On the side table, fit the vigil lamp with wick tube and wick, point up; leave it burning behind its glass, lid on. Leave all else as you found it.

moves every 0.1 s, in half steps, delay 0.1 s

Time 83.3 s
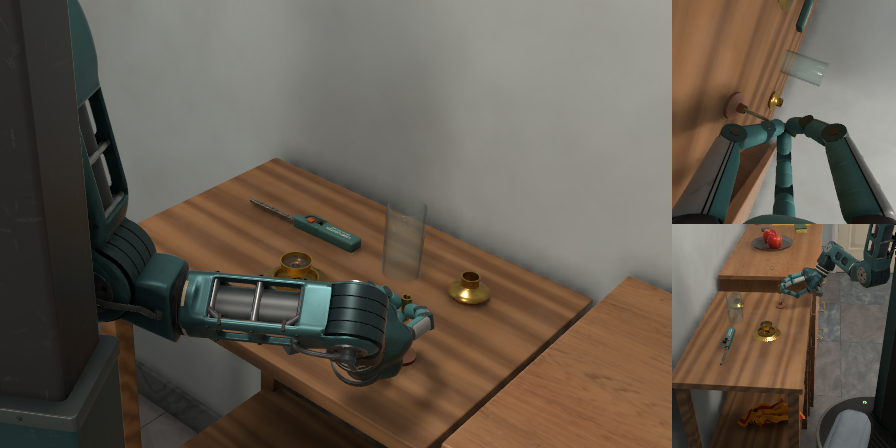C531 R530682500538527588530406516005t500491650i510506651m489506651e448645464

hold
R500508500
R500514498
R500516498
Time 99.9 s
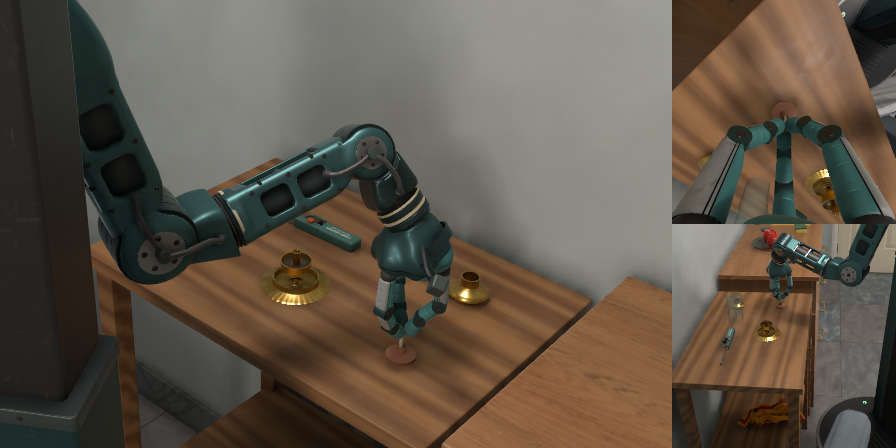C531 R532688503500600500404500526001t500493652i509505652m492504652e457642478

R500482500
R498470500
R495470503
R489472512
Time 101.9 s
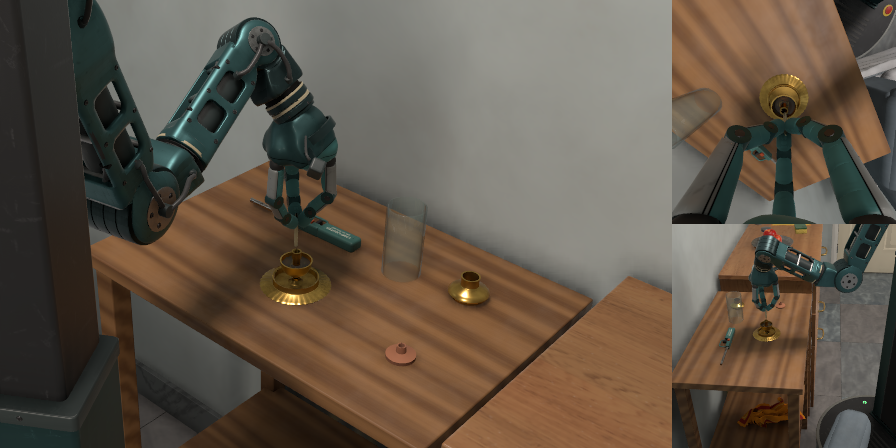C531 R496673542500600500403500526001t500493652i509505652m492505652e450641493

hold
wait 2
R500510500
R500520502
R500524502
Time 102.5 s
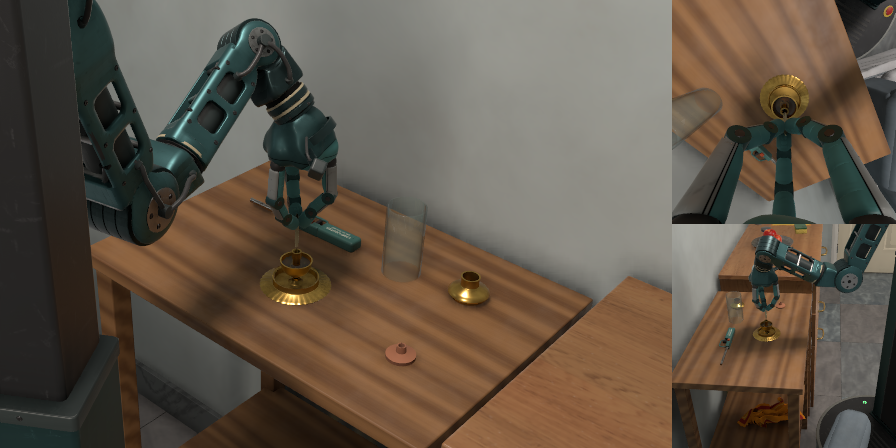C531 R496675542500600500403500526001t500493652i509505652m492505652e449641492

R500524500
R500524500
R500524500
R500522500
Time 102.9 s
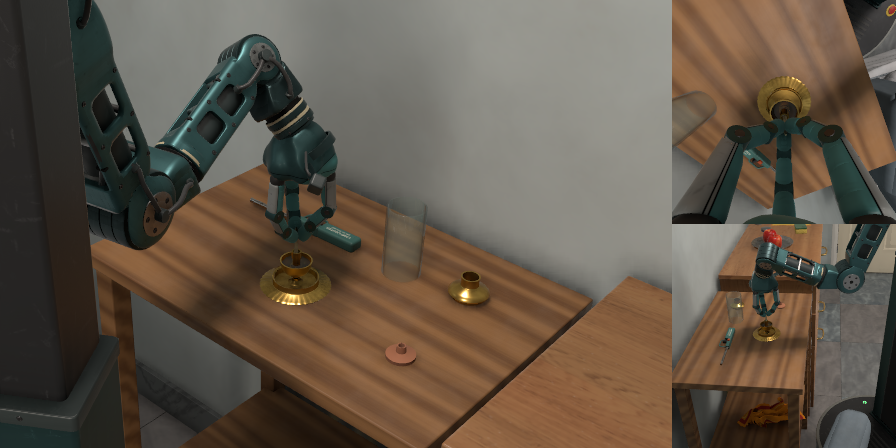C531 R496680542500600500403500526001t500493652i509505652m492505652e449641491

R500518500
R500512500
hold
hold
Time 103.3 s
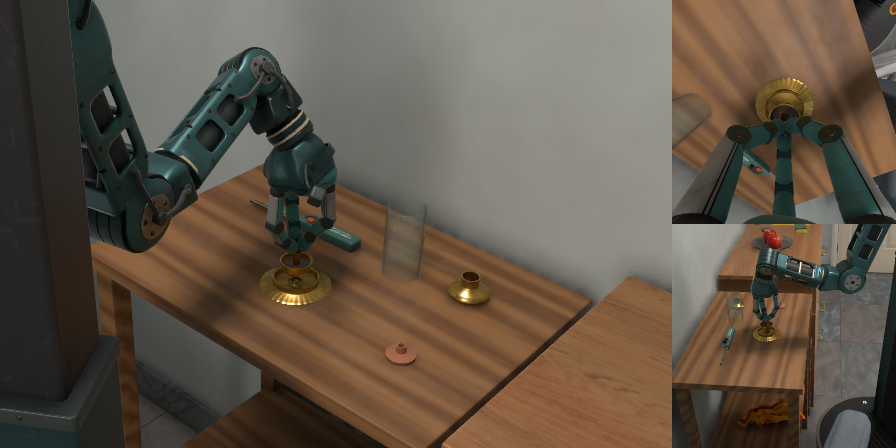C531 R496683542500600500403500526001t500493652i509505652m492505652e448642490

hold
R500498500t500502499i497498498m504498498
Rt500501500i499500500m501500500
R500496500t500499500i501500500m499500500
R500494500t500498500i501501500m498501500
R500482500t500498499i502501499m498501499
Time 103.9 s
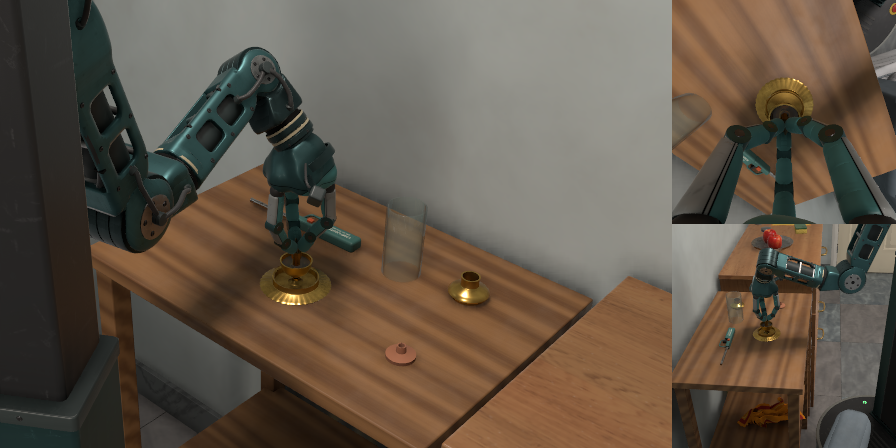C531 R496682542500600500403500526004t500491653i510506653m491505653e448642490

R500470500t500497500i502501500m498501500
R503468505t500491500i507504500m493504500
R507474514t500486500i512507500m489507500
R520484533500498498500t500483500i515509500m485509500
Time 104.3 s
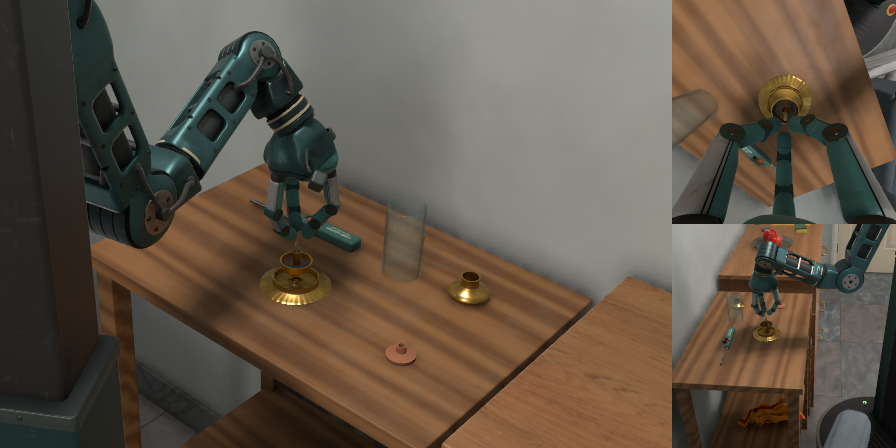C531 R498676544500600500403500525024t500479652i518511652m483510652e450640493

R530494553t500482500i517510500m484509500
R540500572500496500500t500486500m487507500
R546506583502494500500i507504500
R548516584502492500500
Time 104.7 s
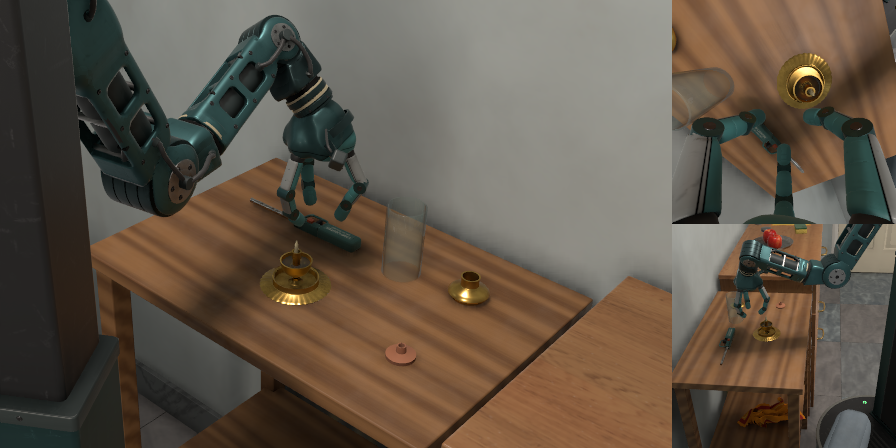C531 R505676557500600500403500522056t500464652i532518652m469518652e457634505

R543526575500494500500
R533538556502496500500
R522546540502496498500
R512542521
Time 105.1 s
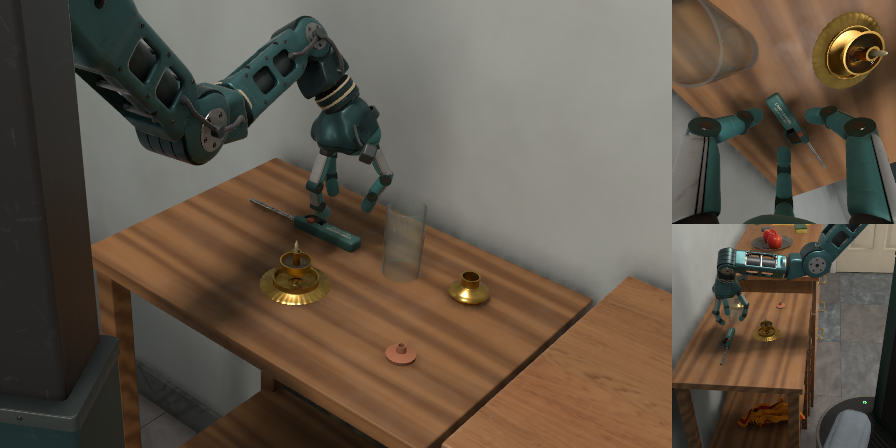C531 R513684570500600500402500519058t500463652i532519652m468519652e463625516

R504532509502498498500
R500518502
hold
hold
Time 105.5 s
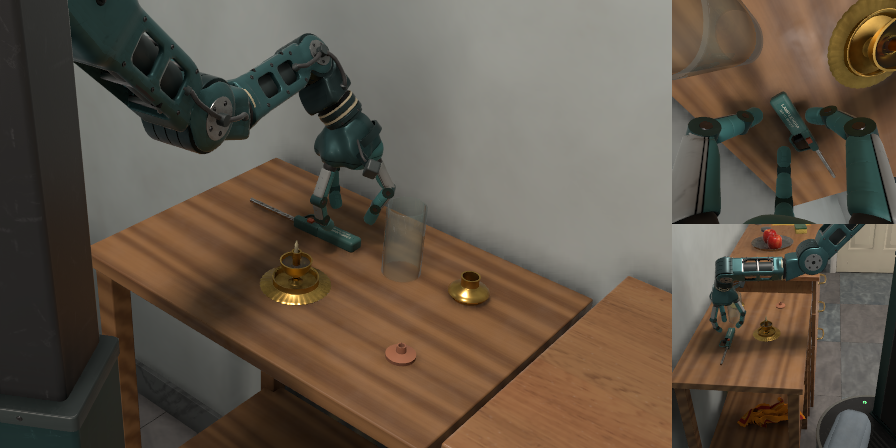C531 R513688572500600501402500518058t500463652i532519652m468519652e463624517

hold
hold
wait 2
R502512500498498502500
R502524500498496502500
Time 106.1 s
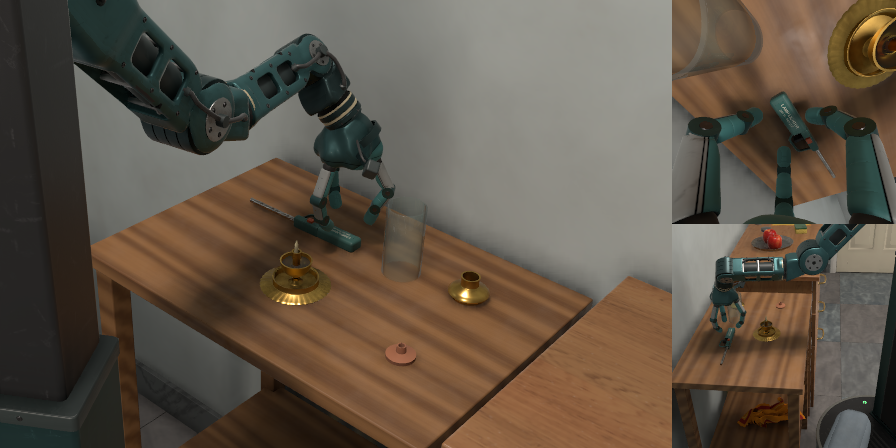C531 R513689571500600500401500517058t500463652i532519652m468519652e464623517

R502530502500496500500
R500530500500498500500
R498526500
R498522500
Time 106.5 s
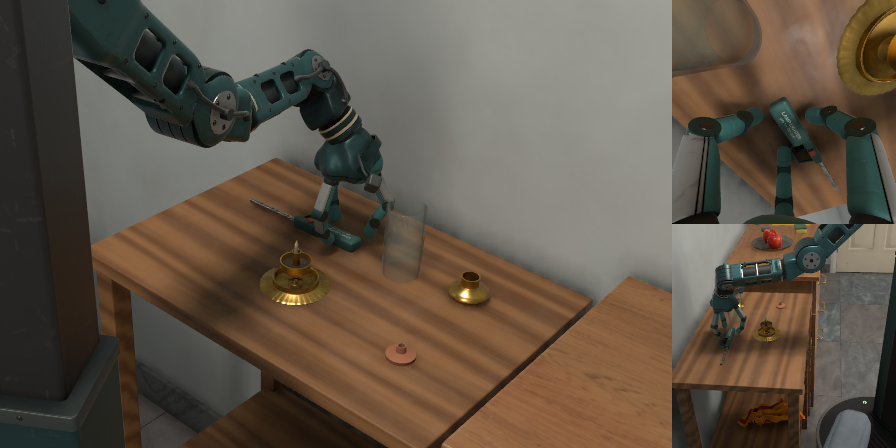C531 R513695572500600499401500515058t500463652i533519652m468519652e465622519

R500512500
hold
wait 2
Rt500505500i496498500m505497500
Rt500511500i491495500m509495500
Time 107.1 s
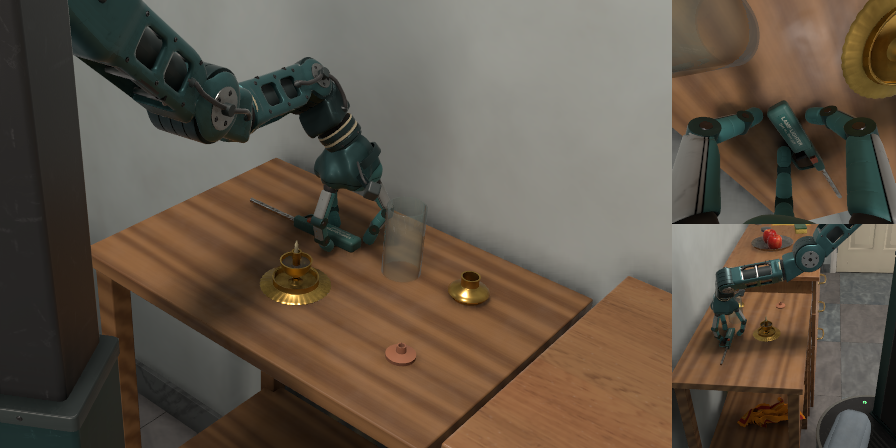C531 R513697572500600500401500515056t500464652i532518652m468518652e465621519

Rt500511500i490494500m510494500
Rt500512500i490494500m510494500
Rt500510500i490494500m509495500
Rt500501499i497498498m503498498
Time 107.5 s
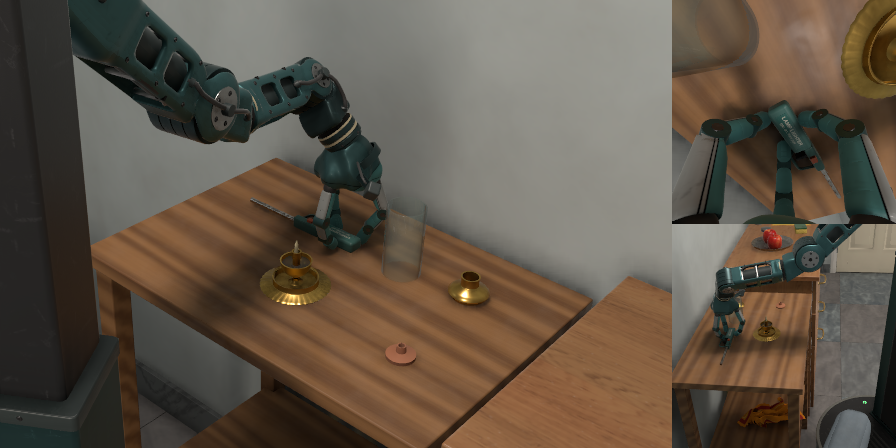C531 R513697572500600500401500515033t500477653i524514653m479512653e465621519

Rt500502497i492495495m506497496
Rt500505496i488493493m508496494
R498498502500502500500i489494495m507496497
R495494505500506500500t500506498i488493495m508496497
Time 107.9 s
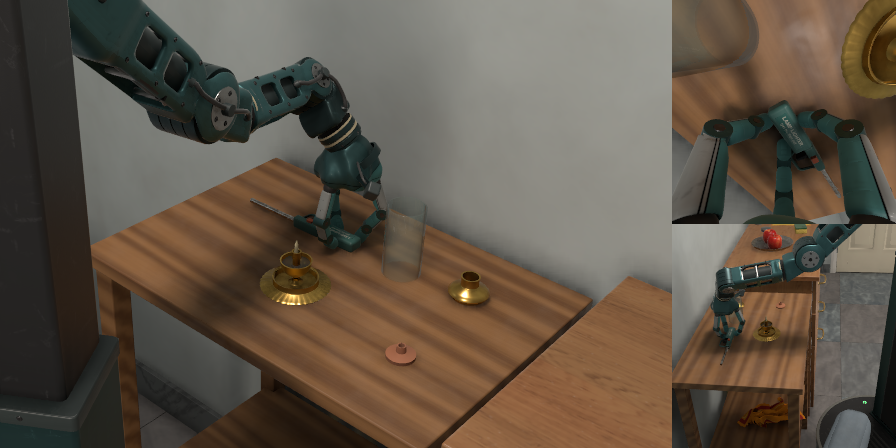C531 R513697572500600500401500516031t500477651i523513652m481511651e465621519

R489492512500510500500i489494496m508495497
R485496515500514500500
R482500517500512500500
R482500519500510500500
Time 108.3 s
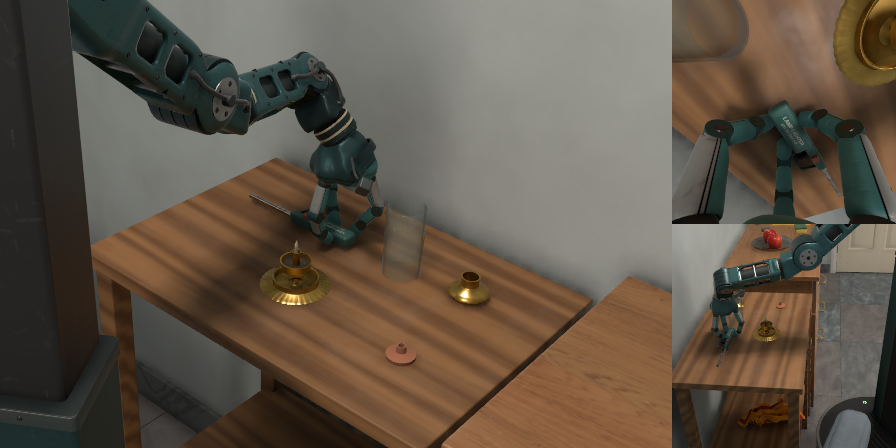C531 R511696574500600500403500523030t500479651i524514652m482510651e464618523

R485500515500506500500
R487504512
R492506507
hold
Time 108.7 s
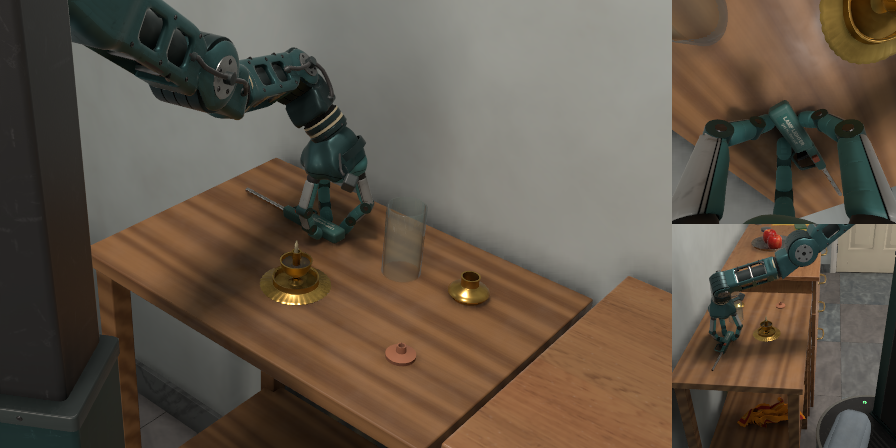C531 R508697577500600500404500527029t500479651i524514652m482510650e464613527

R500500500
hold
hold
Rt500501500i492495497m502499499
Rt500483503i508504501m486508503
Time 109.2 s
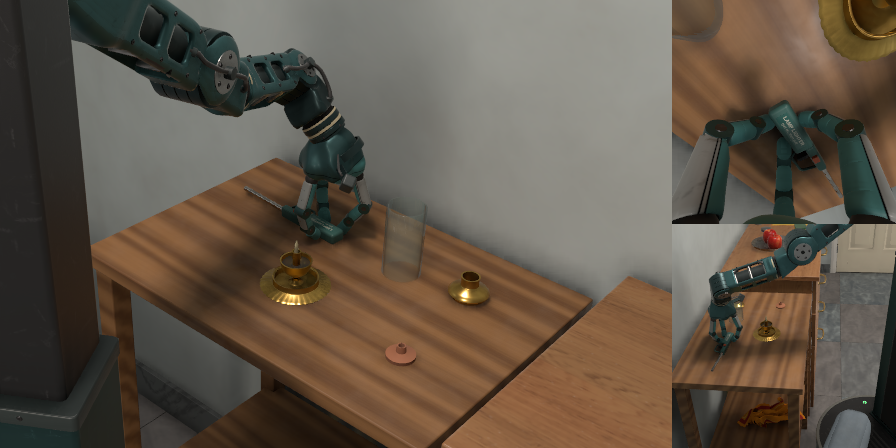C531 R507697577500600500404500527029t500479651i524514652m482510650e464614527

Rt500466503i526515501m468518503
Rt500461501i531518500m464521501
Rt500473499m474515499
hold
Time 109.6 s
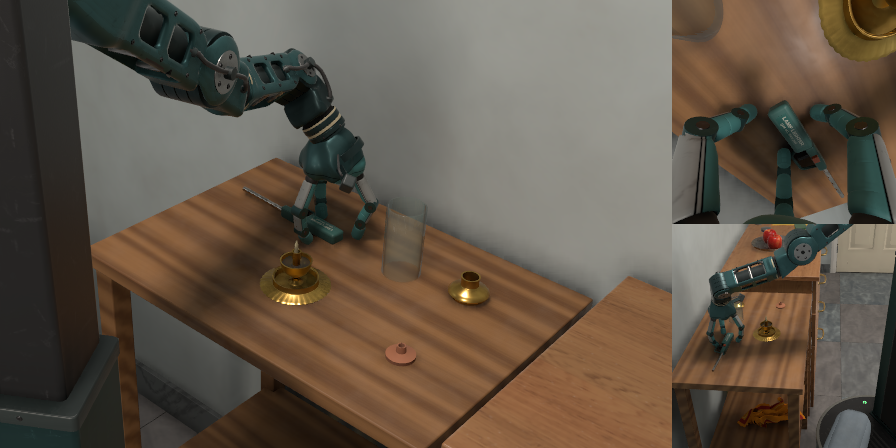C531 R507697577500600500404500527095t500443654i548528654m452528654e464614527

hold
hold
Rt500499500
hold
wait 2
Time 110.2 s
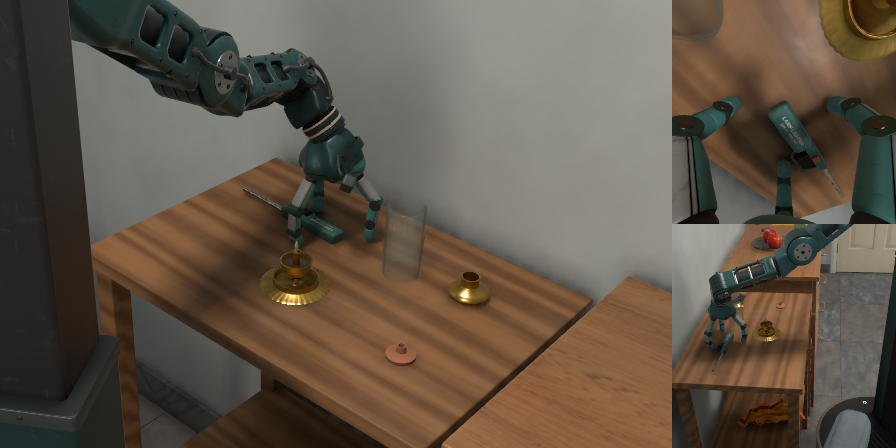C531 R507697577500600500404500527112t500435653i555532653m444532652e464614527

R500492500
R500480500
R498470500500502500500
R498464500
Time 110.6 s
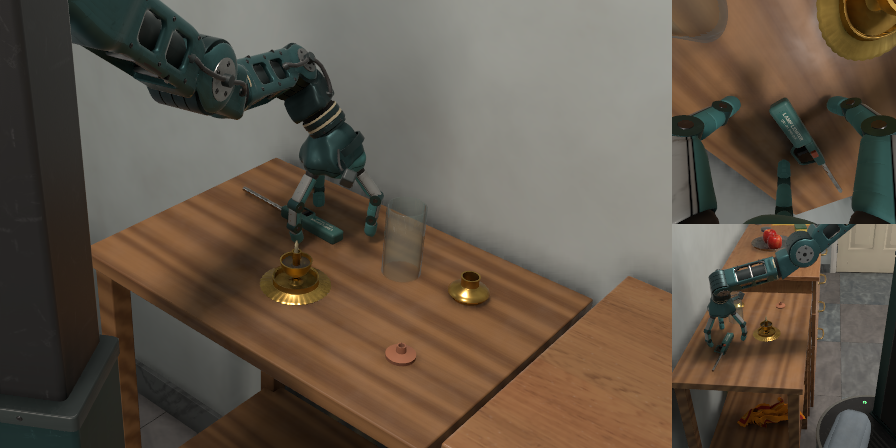C531 R507693577500600500404500527112t500435653i556532653m444532652e463616525

R493464492500502500500
R481470482500506500500
R467478473500508500500
R460484465500510500500
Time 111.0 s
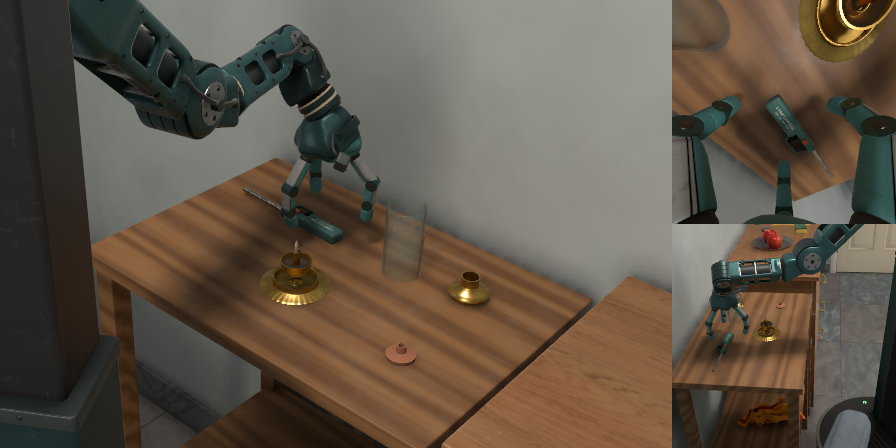C531 R504687574500600500405500531112t500435653i556532653m444532652e459623519

R466494468498508500500
R477506481498506500500
R490510492
hold
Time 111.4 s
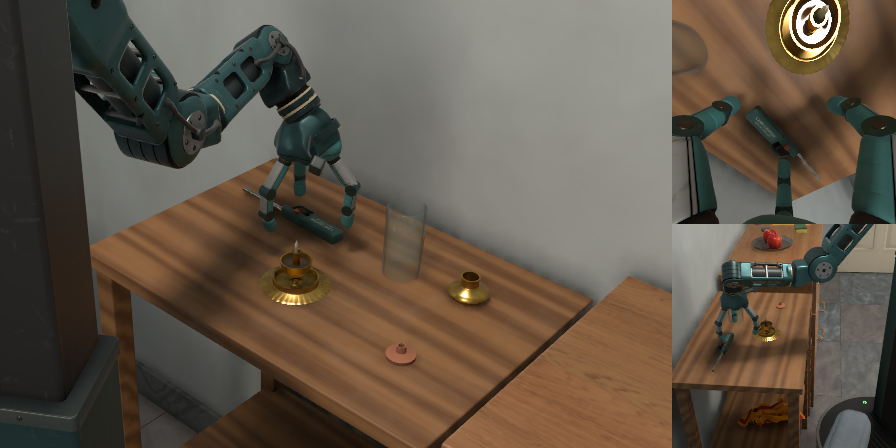C531 R498687569500600500406501535112t500435653i556532653m444532652e456628515

R500500500
hold
hold
hold
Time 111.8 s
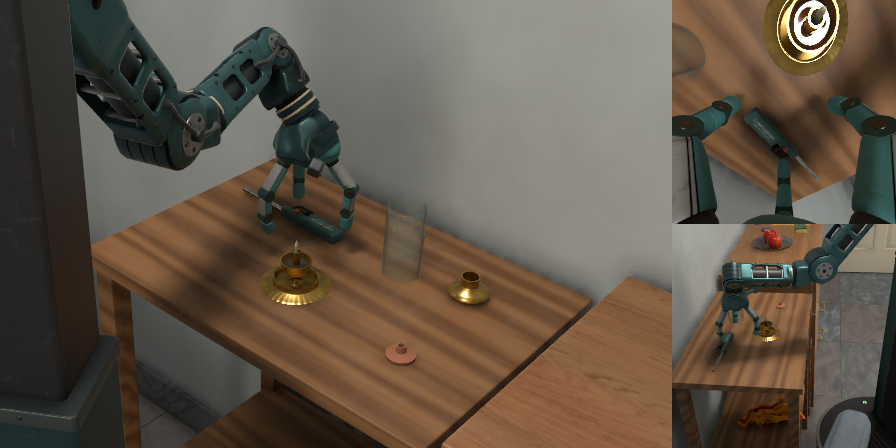C531 R498687569500600500406501535112t500435653i556532653m444532652e456628515

hold
hold
R500516500502496500500
R498530498502494500500
R499534496
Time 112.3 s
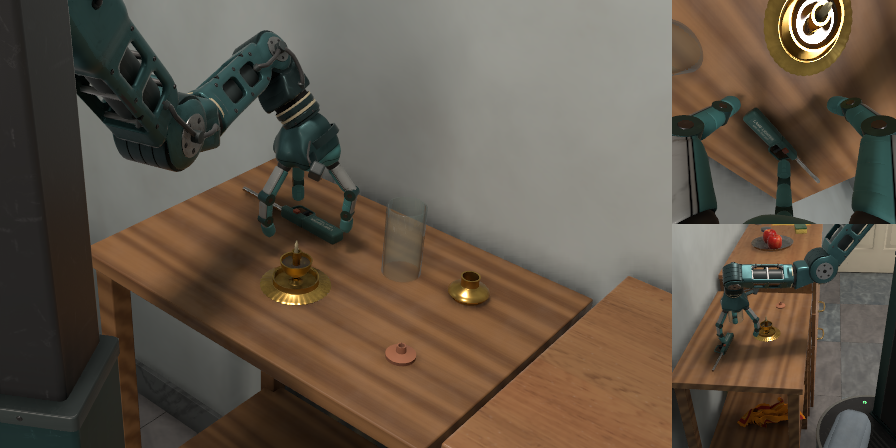C531 R498690569500600500406500533112t500435653i556532653m444532652e455629514

R498528500
R495518505
R488514508498500502500
R485514511
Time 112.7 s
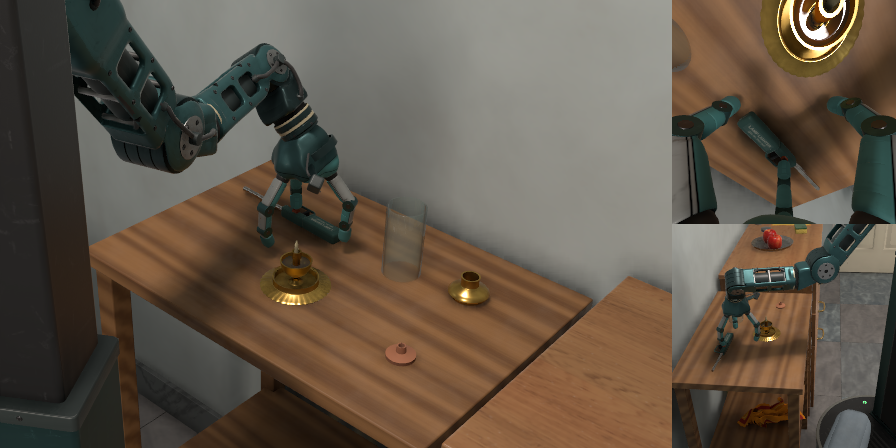C531 R497693570500600503406499533112t500435653i556532653m444532652e455629514

R485510511m499500501
R493498505
R498486500m499501502
R500476498
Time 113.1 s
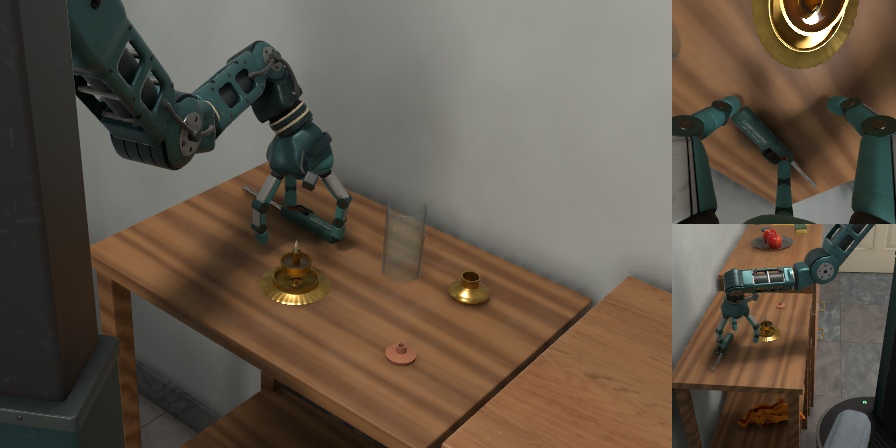C531 R496692571499600501406499533113t500435653i556532653m443533653e455628515

R500474498m501500500
R500484498
hold
hold
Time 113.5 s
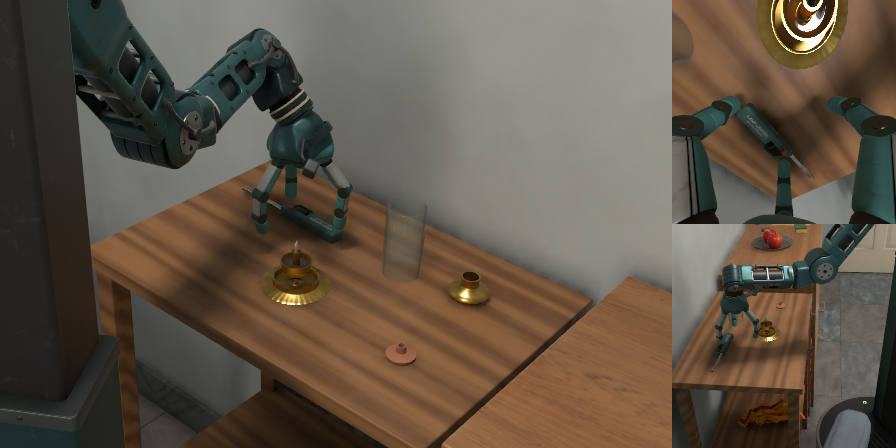C531 R496688571500600500405500533112t500435653i556532653m444532653e455628515

R500500500
hold
hold
hold
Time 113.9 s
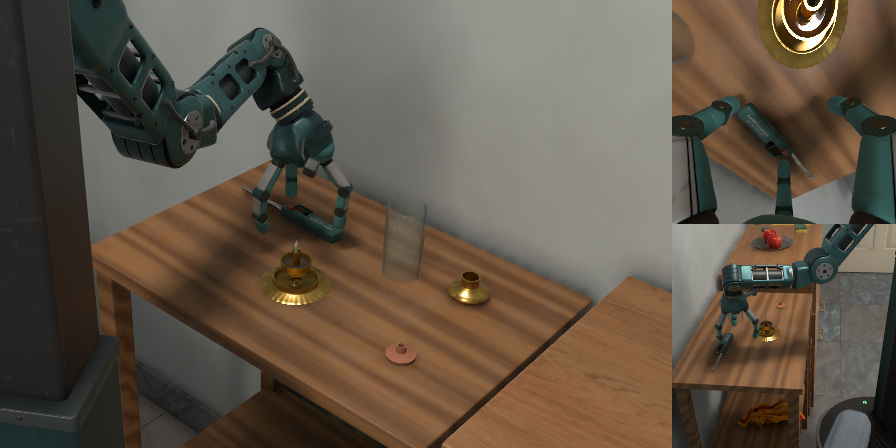C531 R496688571500600500406500533112t500435653i556532653m444532653e455628515

R509504508
R515508515
R515514517
R512522513
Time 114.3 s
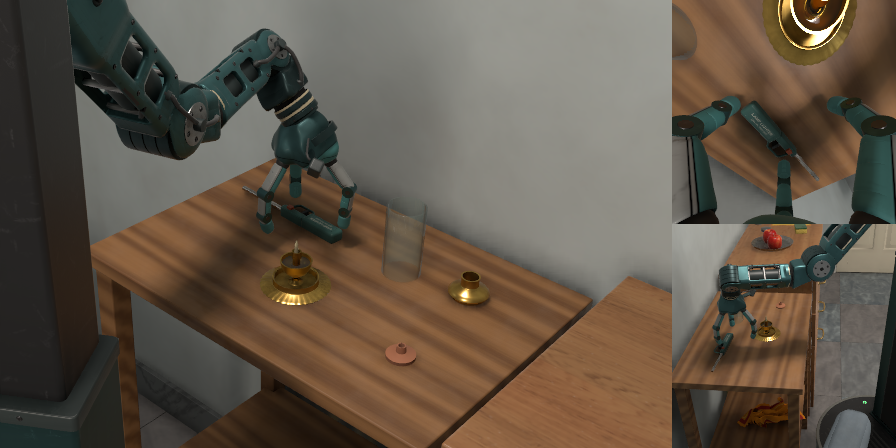C531 R498690574500600500406500533112t500435653i556532653m444532653e457625518

R507528506
R502528500
R498526500
R498520500
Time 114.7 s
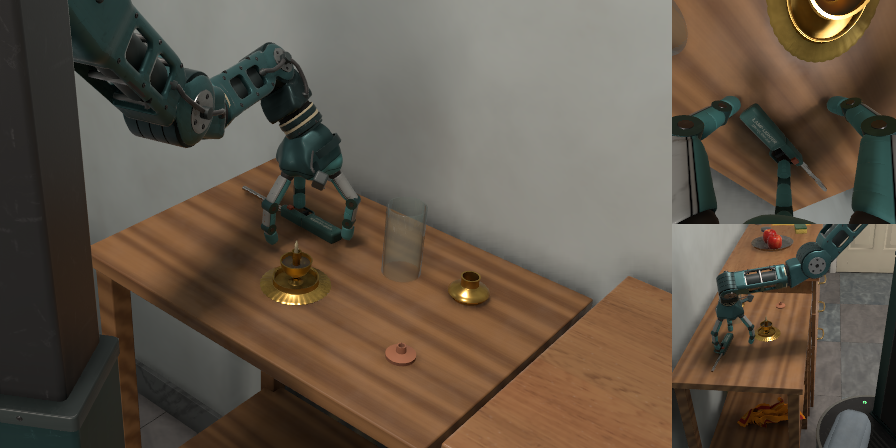C531 R499696574500600500406500533112t500435653i556532653m444532653e458623520

R500512500
hold
hold
hold
Rt500505500i495497500m505497500
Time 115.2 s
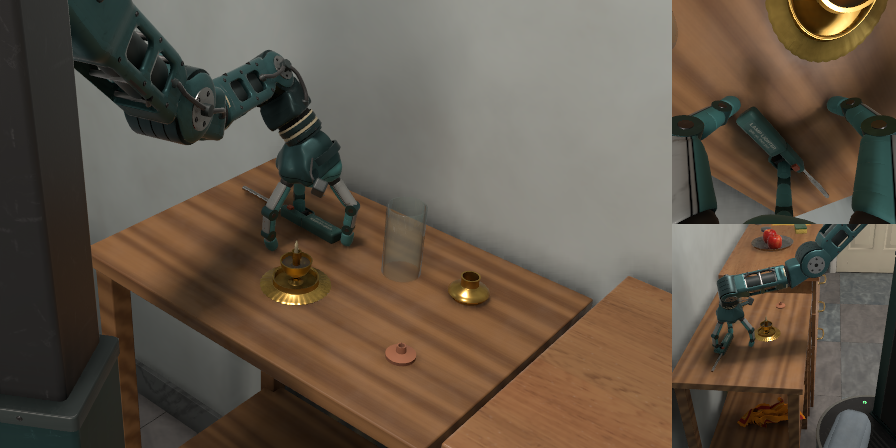C531 R499697574500600500406500533112t500435653i556532653m444532653e458623521

Rt500511500i491495500m509495500
Rt500511500i490494500m510494500
Rt500508500i490494500m510494500
Rt500494500i490494500m499500500
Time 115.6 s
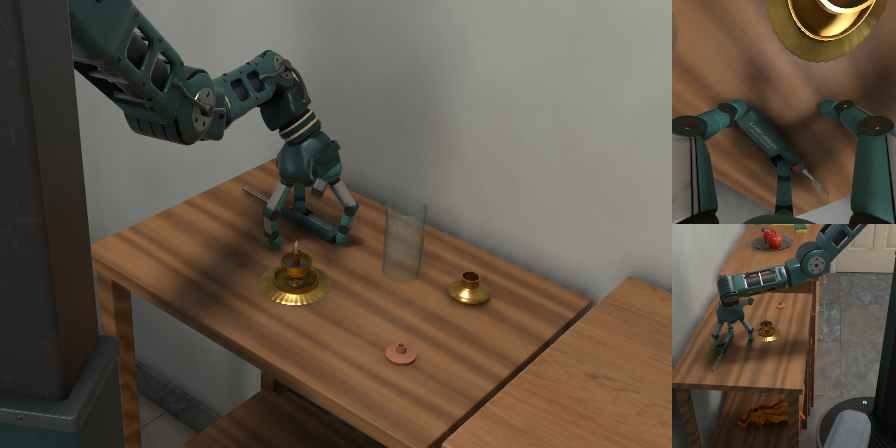C531 R499697574500600500406500533094t500443653i545526653m450529653e458623521

Rt500497500i498499500m503498500
Rt500502500i497498500m507496500
Rt500508499i495497499m511494499
R500494500t500509499m510494499
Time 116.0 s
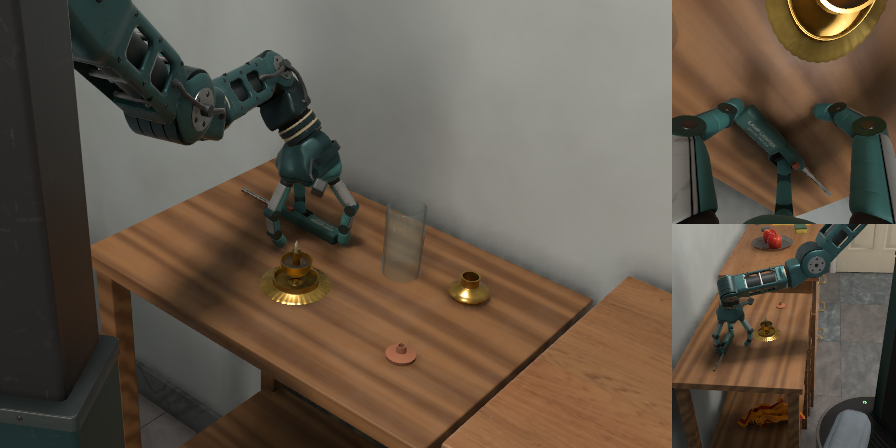C531 R499697574500600500406500533090t500441653i540523652m453527653e458623521

R500482500i495497499
R500464498
R500446492t500507500
R503438478
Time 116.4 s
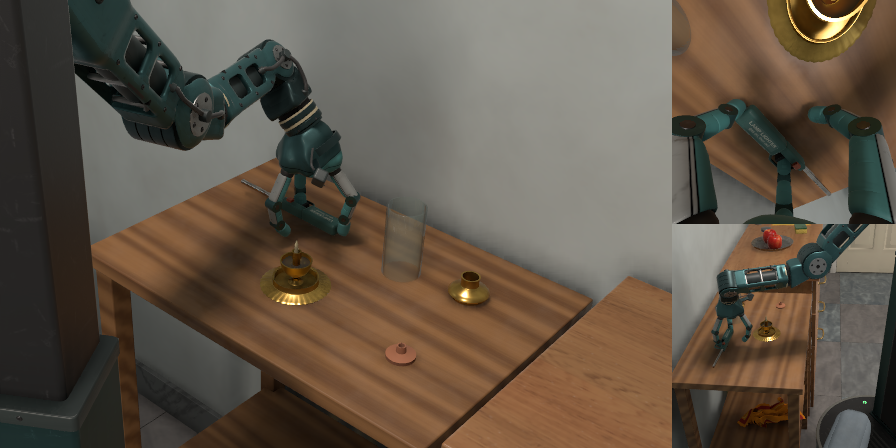C531 R499690573500600500406500533085t500442652i535520651m453527652e457625518

R504436460498498500500
R505444438
R509458420500498500500
R511472408500498500500
